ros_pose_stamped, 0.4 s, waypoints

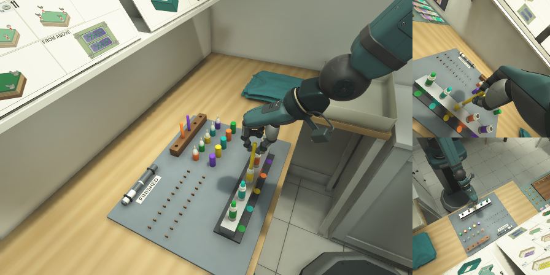R 539 61 979, 7 0 -100, 99 10 7, 0, tips 16 37 124, 16 57 125, 7 45 63. Camera 434 451 1383, 38 -62 -68, -87 -49 -4
pose: {position: {x: 0.5395, y: 0.0608, z: 0.9787}, orientation: {x: 0.669, y: 0.742, z: 0.023, w: 0.025}}
gripper: {position: 0.0000}
thumb: {thumb_x: 0.0160, thumb_y: 0.0366, thumb_z: 0.1244}
index: {index_x: 0.0164, index_y: 0.0574, index_z: 0.1255}
middle: {middle_x: 0.0068, middle_y: 0.0449, middle_z: 0.0625}

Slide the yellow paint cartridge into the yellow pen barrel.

pose: {position: {x: 0.5396, y: 0.0611, z: 0.9914}, orientation: {x: 0.669, y: 0.742, z: 0.022, w: 0.025}}
gripper: {position: 0.0064}
thumb: {thumb_x: 0.0160, thumb_y: 0.0322, thumb_z: 0.1245}
index: {index_x: 0.0163, index_y: 0.0619, index_z: 0.1248}
middle: {middle_x: 0.0068, middle_y: 0.0449, middle_z: 0.0624}
